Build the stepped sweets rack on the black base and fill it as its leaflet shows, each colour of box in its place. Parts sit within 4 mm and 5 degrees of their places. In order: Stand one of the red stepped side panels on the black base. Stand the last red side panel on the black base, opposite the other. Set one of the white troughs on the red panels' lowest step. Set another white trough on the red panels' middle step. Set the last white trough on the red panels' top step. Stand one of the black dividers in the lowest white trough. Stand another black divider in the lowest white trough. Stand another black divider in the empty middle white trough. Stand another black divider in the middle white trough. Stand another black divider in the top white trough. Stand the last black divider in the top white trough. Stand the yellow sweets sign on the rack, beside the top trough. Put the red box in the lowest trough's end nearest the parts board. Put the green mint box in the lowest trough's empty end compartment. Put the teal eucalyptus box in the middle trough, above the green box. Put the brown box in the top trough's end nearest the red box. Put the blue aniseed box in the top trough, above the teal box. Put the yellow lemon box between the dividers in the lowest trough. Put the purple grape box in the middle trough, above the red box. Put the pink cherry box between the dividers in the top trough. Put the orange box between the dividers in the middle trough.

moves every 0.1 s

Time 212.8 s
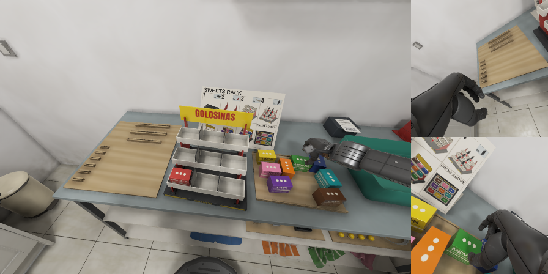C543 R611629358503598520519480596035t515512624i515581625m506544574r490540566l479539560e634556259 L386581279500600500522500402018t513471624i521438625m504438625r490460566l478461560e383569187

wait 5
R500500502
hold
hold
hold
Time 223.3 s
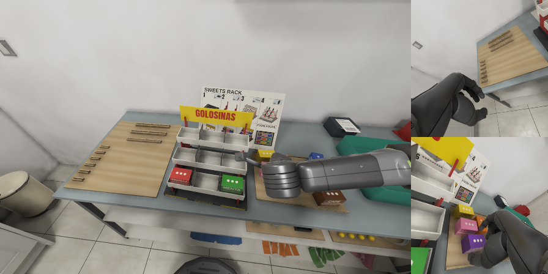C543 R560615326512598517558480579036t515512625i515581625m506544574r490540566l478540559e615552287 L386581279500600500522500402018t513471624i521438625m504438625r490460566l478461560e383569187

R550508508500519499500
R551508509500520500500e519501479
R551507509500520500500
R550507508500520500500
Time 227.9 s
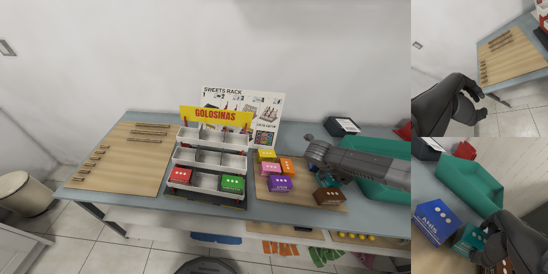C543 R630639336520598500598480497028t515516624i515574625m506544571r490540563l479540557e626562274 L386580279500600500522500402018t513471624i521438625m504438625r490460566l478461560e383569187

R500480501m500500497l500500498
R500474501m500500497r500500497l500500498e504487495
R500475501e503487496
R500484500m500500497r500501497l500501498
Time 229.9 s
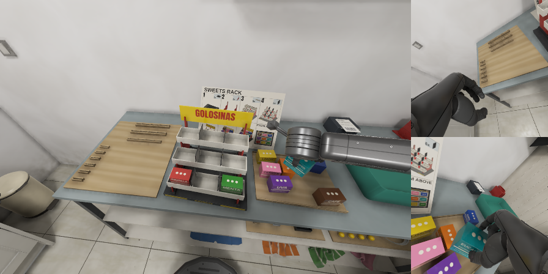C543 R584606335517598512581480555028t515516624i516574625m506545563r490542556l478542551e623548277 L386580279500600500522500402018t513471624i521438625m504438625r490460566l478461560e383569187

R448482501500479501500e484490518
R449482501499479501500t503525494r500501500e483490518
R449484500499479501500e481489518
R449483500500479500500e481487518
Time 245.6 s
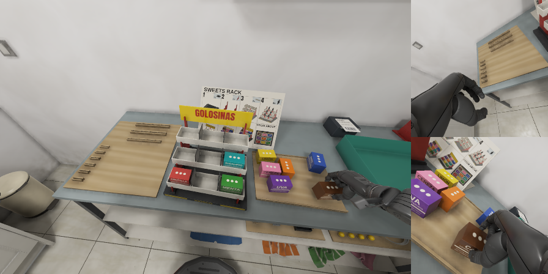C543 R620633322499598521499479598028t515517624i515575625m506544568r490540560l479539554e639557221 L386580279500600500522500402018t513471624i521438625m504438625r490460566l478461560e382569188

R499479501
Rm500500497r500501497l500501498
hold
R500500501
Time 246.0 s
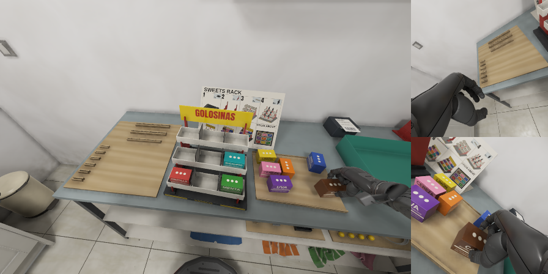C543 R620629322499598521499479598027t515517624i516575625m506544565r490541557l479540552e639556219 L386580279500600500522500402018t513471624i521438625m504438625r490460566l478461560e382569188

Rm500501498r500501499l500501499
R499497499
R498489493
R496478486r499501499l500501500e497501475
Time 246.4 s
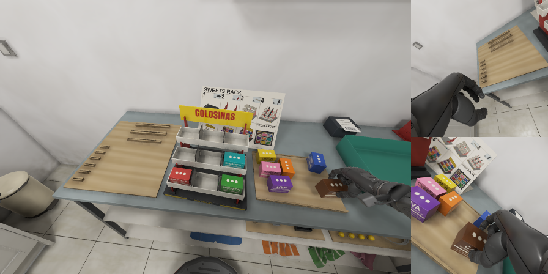C543 R619626320499598521499479598028t515517624i516575625m506545563r490542556l478541551e639556217 L386580279500600500522500402018t513471624i521438625m504438625r490460566l478461560e382569188

R488466480e494501466
R477459479e492503468
R463461489500501500500
R453470502
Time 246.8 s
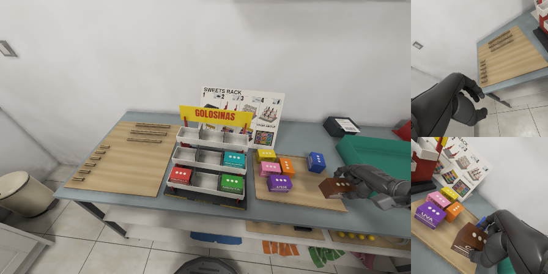C543 R609612314500598521500479598028t515517624i516575625m506545563r490542556l478542551e637557208 L386580279500600500522500402018t513471624i521438625m504438625r490460566l478461560e382569188

R446478515499502500500
R445482520499503500500
R444484522500503500500
R444484521500502500500
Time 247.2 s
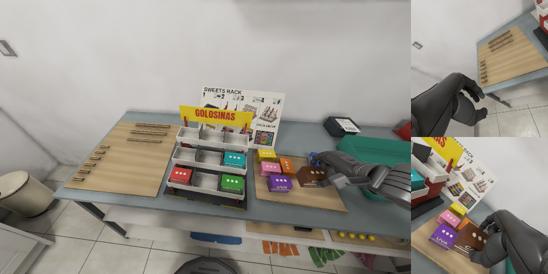C543 R588605320501598521503479598028t515517624i516575625m506545563r490542556l478542551e640556225 L386580279500600500522500402018t513471624i521438625m504438625r490460566l478461560e382569188

R444484521500502500500e496489573
R444484521500503500500e488487577
R444485521e481484577
R444486521499502500500e474484575
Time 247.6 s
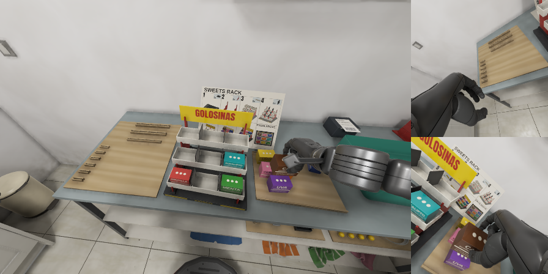C543 R566599328501598520506479598028t515517624i516575625m506545563r490542556l478542551e636551254 L386580279500600500522500402018t513471624i521438625m504438625r490460566l478461560e383569188

R445485521499503500500e465483573
R444484521500503500500e459484568
R445484521500502500500e453486561
R445484521500502500500e450484554
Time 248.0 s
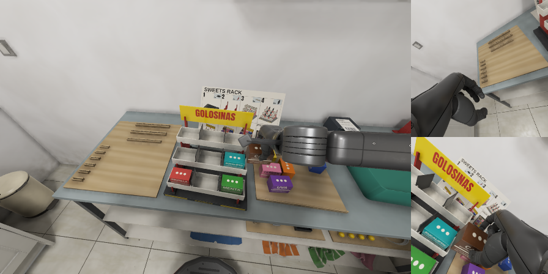C543 R544593335502598520510480598028t515517624i516575625m506545563r490542556l478542551e620545281 L386580279500600500522500402018t513471624i521438625m504438625r490460566l478461560e383569187

R445485521500502500500t503524495r500501500
R445485521500503500500
R446485521
R445484521500502500500e443487530
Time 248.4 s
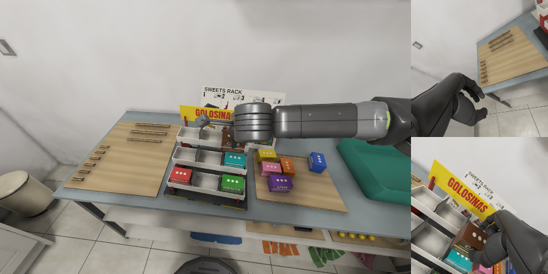C543 R522587343503598519513480597028t516517624i516575625m506545563r490543556l478542551e599540298 L386580279500600500522500402018t513471624i521438625m504438625r490460566l478461560e383569187

R446485521500502500500
R446484521500503500500
R447485520500503501500
R447485521e440492511
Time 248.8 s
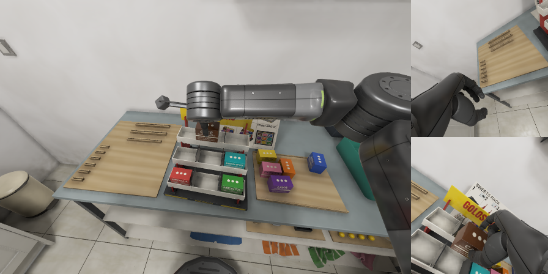C543 R500581351504598519517481597028t516517624i516575625m506545563r490543556l478542551e576537306 L386580279500600500522500402018t513471624i521438625m504438625r490460566l478461560e383569187

R449486522501502500500
R452490525501502500500
R467501530
R485512534
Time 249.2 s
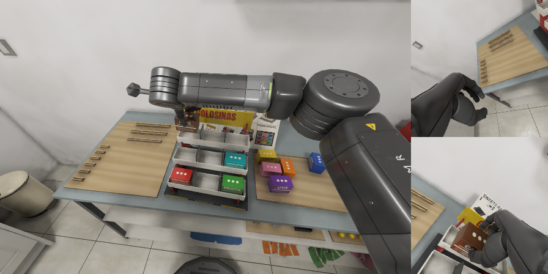C543 R483580361505598519519481596028t516517624i516575625m506545563r490543556l478542551e555536308 L386581279500600500522500402018t513471624i521438625m504438625r490460566l478461560e384569187

R500517534
R506516527
R506510516
R503504506500500500500
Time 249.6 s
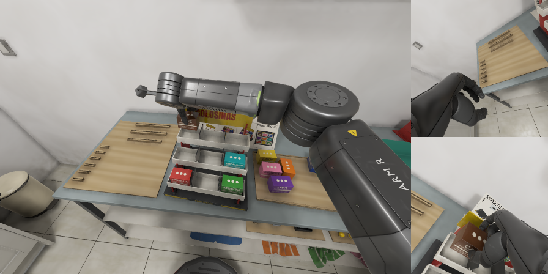C543 R483585369504598519519481596028t516517624i516575625m506545563r490543556l478542551e552541308 L386580279500600500522500402018t513471624i521438625m504438625r490460566l478461560e383569187

hold
hold
hold
hold
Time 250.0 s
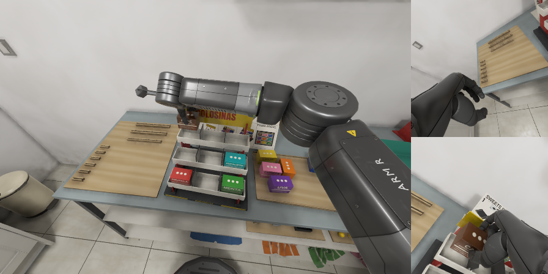C543 R483585369505598519519481596028t516517624i516575625m506545563r490543556l478542551e552541309 L386581279500600500522500402018t513471624i521438625m504438625r490460566l478461560e384569187

hold
R503499500
R503499500
hold
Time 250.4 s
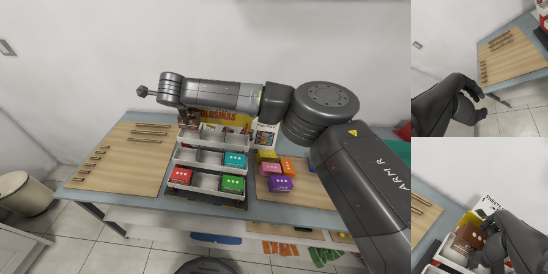C543 R484585369505598519519481596028t516517624i516575625m506545563r490543556l478542551e552541309 L386581279500600500522500402018t513471624i521438625m504438625r490460566l478461560e384569187

hold
R501505500500500501500
R501511499500499501500
R502518500
R502521501e499520503
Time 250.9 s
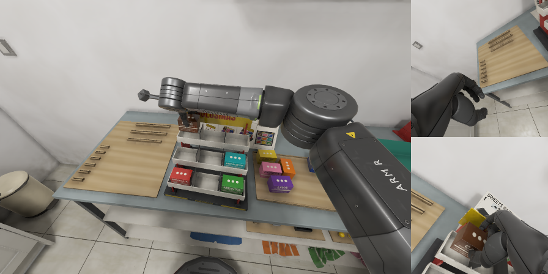C543 R484589369504598519518481596028t516517624i516575625m506545563r490543556l478542551e553543309 L386581279500600500522500402018t513471624i521438625m504438625r490460566l478461560e384569187

R502524502e498526503
R501525501
R501521502
R501517501
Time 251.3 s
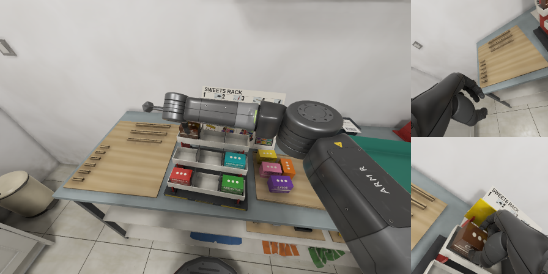C543 R484599370504598519518481596028t516517624i516575625m506545563r490543556l478542551e553552310 L386580279500600500522500402018t513471624i521438625m504438625r490460566l478461560e384569187

R501511501
R502508500
hold
R501501500
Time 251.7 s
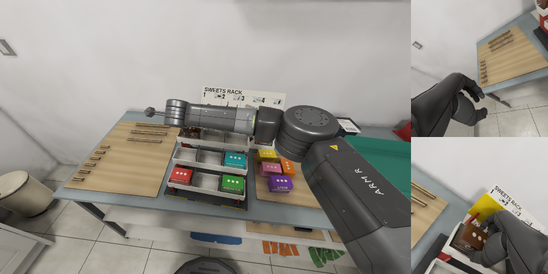C543 R484602370504598519518481596028t516517624i516575625m506545563r490543556l478542551e553554310 L386580279500600500522500402018t513471624i521438625m504438625r490460566l478461560e384569187

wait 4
R500500500
hold
hold
hold
R501501500t501512498i501489498
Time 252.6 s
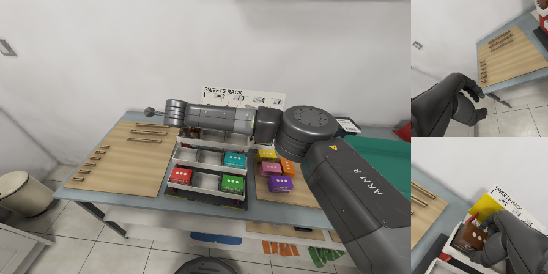C543 R484602370504598519518481596028t516517624i516575625m506545563r490543556l478542551e553554310 L386580279500600500522500402018t513471624i521438625m504438625r490460566l478461560e384569187

Rt500499500i500499500e499506500
Ri500501500
R501499500t500498500i500501500
R501494500t500498500i500501500
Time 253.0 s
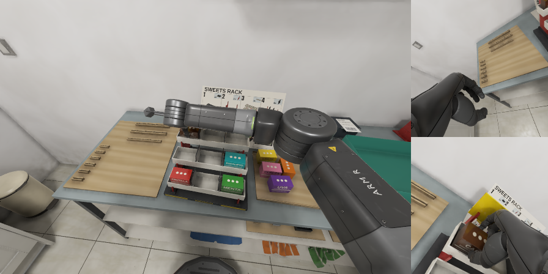C543 R484602370504598519518481596031t516515624i516578625m506545563r490543556l478542551e553555310 L386580279500600500522500402018t513471624i521438625m504438625r490460566l478461560e383569187

R501489499t500497500i500502500
R501483498t500496500i500503500
R501479496t500497500
R500476495m500499503r500498502l500499502
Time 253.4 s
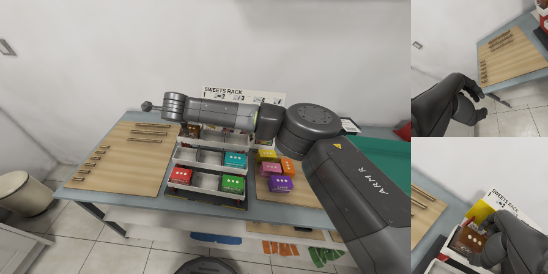C543 R484596368504598519518481596036t516511624i516580625m506545563r490543556l478542551e553553310 L386580279500600500522500402018t513471624i521438625m504438625r490460566l478461560e384569187

R500475492t499500500m500499507r500498504
R498479484m500498507r500498507l501498505
R499483476499501500500m500500506l501499503
R509486471499504500500t500501500m500500505l501498503e509488499
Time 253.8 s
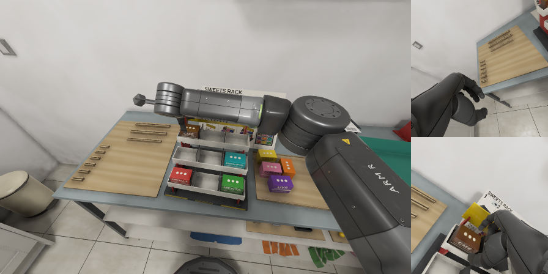C543 R483588361504598518519481596035t515511624i516581625m506543571r490541563l478540556e554549310 L386580279500600500522500402018t513471624i521438625m504438625r490460566l478461560e384569187

R524490470500508500500r500500502l501499503
R541498479500513500500r500500502
R554506491500518500500r500500502l500500502e529503499
R560511499499520500500e530494497
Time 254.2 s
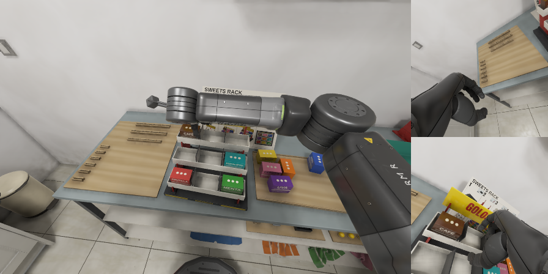C543 R499588354507598518537481591035t515512624i516581625m506543574r490541565l479539559e564547310 L386581279500600500522500402018t513471624i521438625m504438625r490460566l478461560e384569187

R562512500499521499500l500500501e532483494
R560512500499520499500e529481493
R559510500500520499500e528482491
R560511500500521499500e527478489
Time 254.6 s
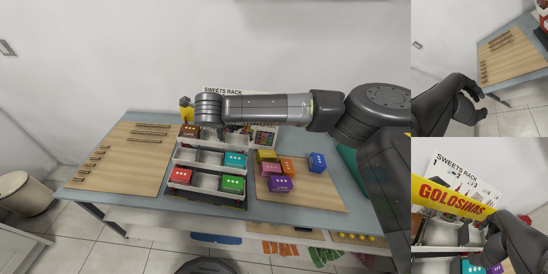C543 R523592354512598516560480577035t515512624i516581625m506543574r490541566l479539559e576541307 L386581279500600500522500402018t513471624i521438625m504438625r490460566l478461560e383569187

R560511499500520500500e522474488
R560511499499520500500e522480488
R561511499499521500500e525492489
R561512500499520499500e525497489
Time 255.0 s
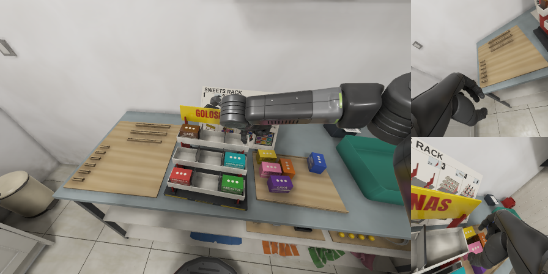C543 R546597354516598511579481558035t515512624i516581625m506543574r490541566l479539559e587534302 L386581279500600500522500402018t513471624i521438625m504438625r490460566l478461560e383569187

R560511500500520499500e522496489
R561511500500520499500e522499489
R560510500500520500500e523504489
R561511500500520500500e524509489
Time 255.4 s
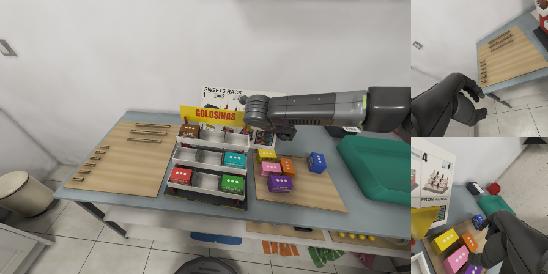C543 R570601354519598507592480534035t515512624i516581625m506543574r490541566l479539559e596534298 L386580279500600500522500402018t513471624i521438625m504438625r490460566l478461560e383569187

R560511500500520500500e521509490
R560511499500520499500
R560511500500520499500
R560512499500520499500
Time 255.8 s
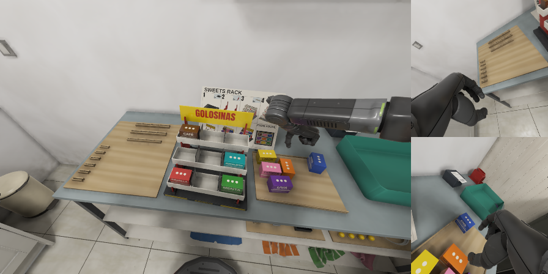C543 R594606354520598501598480508035t515512624i516581625m506543574r490541566l479539559e605538294 L386581279500600500522500402018t513471624i521438625m504438625r490460566l478461560e383569187

R560512500500520499500e513512493
R560512500500520500500e511510493
R559512500501520500500e508511496
R554517502501519499500e503520501
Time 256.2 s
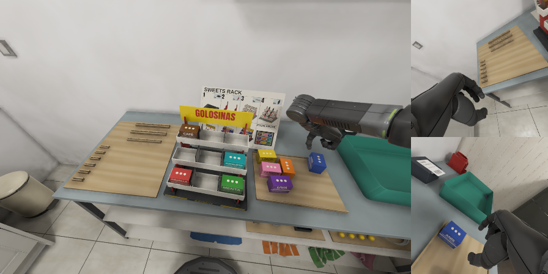C543 R617611354520598496596480481035t515512624i516581625m506543574r490541566l479539559e609543291 L386580279500600500522500402018t513471624i521438625m504438625r490460566l478461560e383569187

R548524505500517499500
R537532510500511499500
R525535513
R513534513
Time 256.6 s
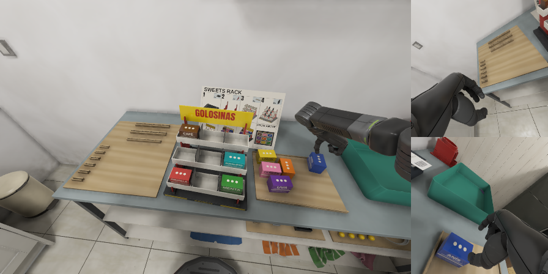C543 R630623357520598493592479468035t515512624i516581625m506543574r490541566l479539559e606553294 L386580279500600500522500402018t513471624i521438625m504438625r490460566l478461560e383569187

R505528511
R500517507
hold
hold
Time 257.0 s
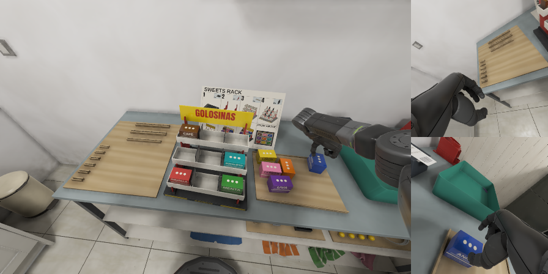C543 R631629359520598493592479468035t515512624i516581625m506543574r490541566l479539559e602559297 L386580279500600500522500402018t513471624i521438625m504438625r490460566l478461560e383569187

hold
R501508501500499501500t500497500i499504500
R500517501500498501500
R500523501
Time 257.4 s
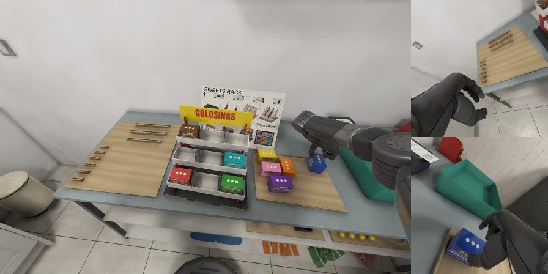C543 R631633359520598494593479470039t515510624i515584625m506543574r490541566l479539559e602561297 L386580279500600500522500402018t513471624i521438625m504438625r490460566l478461560e383569187

R500522501i500501500
R500516501
R500509500
R500503501
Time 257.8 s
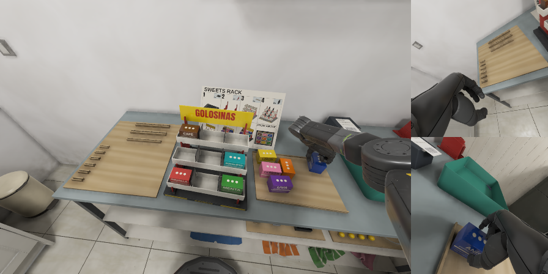C543 R631639359520598494593479470040t515509624i515584625m506543574r490541566l479539559e600565298 L386580279500600500522500402018t513471624i521438625m504438625r490460566l478461560e383569187

hold
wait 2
Rt500505500i500495500
R501500500
Ri500495500
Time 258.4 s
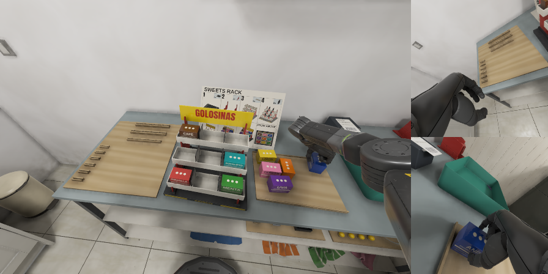C543 R631639360520598494593479470035t515512624i515581625m506543574r490541566l479539559e600566298 L386580279500600500522500402018t513471624i521438625m504438625r490460566l478461560e383569187

Rt500504500i500495500
Ri500495500
Rt500499500i500495500
Rt500501500i500499500
Rt501510499i501491499m500500499r500500499l500500499
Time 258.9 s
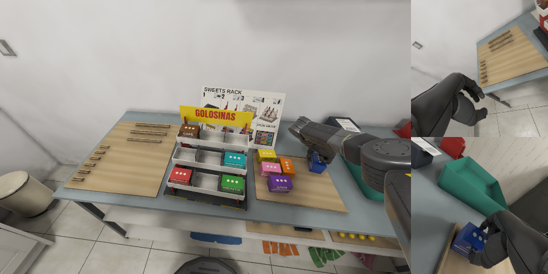C543 R631639360520598494593479470031t515514624i515576626m506543574r490541566l479539559e600566298 L386580279500600500522500402018t513471624i521438625m504438625r490460566l478461560e383569187

R500500500t501519497i502483497m500500497r500500497l501500498
Rt502524495i503478494l501501497
R500494500m500500497r500500497e500493502
R501485500t501524495i502476494m500500497r500500497l501501498
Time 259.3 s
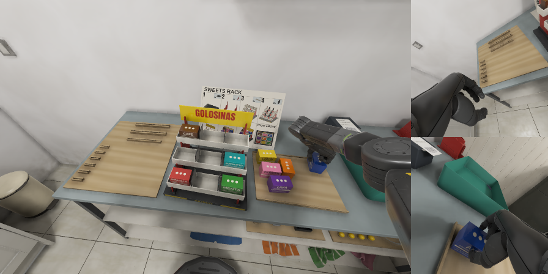C543 R630638359520598494593479470028t515516624i516574625m506543570r490541562l479540556e600565298 L386580279500600500522500402018t513471624i521438625m504438625r490460566l478461560e383569187

R501476501t501525495m500500497l500500498
R501474500m500500497r500500497l500500498
R500478500
Rm500500497r500501497l500501498
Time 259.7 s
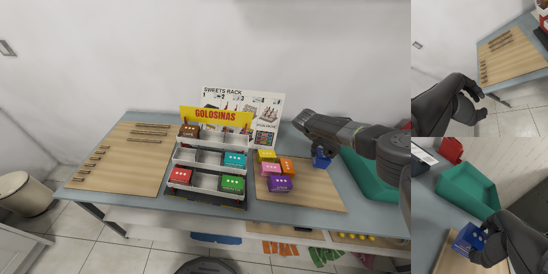C543 R630629360520598494593479470028t515516624i514574625m506543567r490541559l479540554e602559297 L386580279500600500522500402018t513471624i521438625m504438625r490460566l478461560e383569187

hold
Ri504477494m500500497r500501498l500501498
hold
R500499499
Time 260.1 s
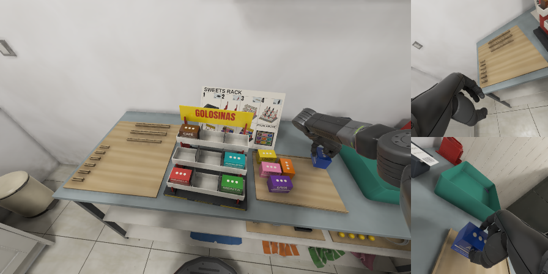C543 R630629359520598494593479470028t515516624i515574625m506543564r490542557l478541552e602559297 L386580279500600500522500402018t513471624i521438625m504438625r490460566l478461560e383569187

R498495490m500501499r500501499l500501499
R494491481500499500500
R482485482500493500500
R470482490500486501500e516478486
